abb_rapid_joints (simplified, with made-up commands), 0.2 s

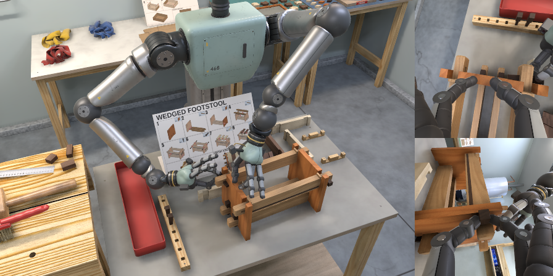R joints -5 64 -49 107 14 46 39, 398 -154 999, 43 89 15, -8 -12 99, 10, tips 0 -13 143, 23 79 145, 0 14 146, -23 78 145. L joints 120 4 -133 109 -19 -3 -160, 499 -115 1057, 22 -46 -86, -97 -16 -17, 20, tips 0 19 145, 23 -102 129, 0 -18 147, -23 -102 129. Torso joints 843. Base. Camera 1290 -478 1995, -72 24 -65, 34 94 -3
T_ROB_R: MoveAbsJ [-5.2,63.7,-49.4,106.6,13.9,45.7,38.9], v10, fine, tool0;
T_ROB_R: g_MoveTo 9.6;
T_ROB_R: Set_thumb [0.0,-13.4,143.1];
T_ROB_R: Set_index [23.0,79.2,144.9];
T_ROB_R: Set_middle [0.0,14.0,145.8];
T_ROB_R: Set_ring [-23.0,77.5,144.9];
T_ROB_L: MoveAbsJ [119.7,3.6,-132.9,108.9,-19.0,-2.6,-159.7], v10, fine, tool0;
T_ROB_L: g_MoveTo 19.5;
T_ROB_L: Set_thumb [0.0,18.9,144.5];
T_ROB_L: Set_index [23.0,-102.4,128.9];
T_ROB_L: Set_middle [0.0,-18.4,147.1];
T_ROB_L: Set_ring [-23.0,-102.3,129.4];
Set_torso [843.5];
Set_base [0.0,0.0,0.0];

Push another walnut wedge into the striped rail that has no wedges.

T_ROB_R: MoveAbsJ [-4.5,63.2,-49.4,106.4,13.4,45.3,39.1], v20, fine, tool0;
T_ROB_R: g_MoveTo 0.0;
T_ROB_R: Set_thumb [0.0,12.6,129.1];
T_ROB_R: Set_index [23.0,79.0,145.0];
T_ROB_R: Set_middle [0.0,-29.6,115.7];
T_ROB_R: Set_ring [-23.0,78.3,145.0];
T_ROB_L: MoveAbsJ [118.7,2.8,-133.4,108.4,-19.1,-3.6,-160.0], v30, fine, tool0;
T_ROB_L: g_MoveTo 30.5;
T_ROB_L: Set_thumb [0.0,30.0,147.7];
T_ROB_L: Set_index [23.0,-102.5,128.8];
T_ROB_L: Set_middle [0.0,-19.2,147.1];
T_ROB_L: Set_ring [-23.0,-102.5,129.7];
Set_base [0.1,0.1,0.0];
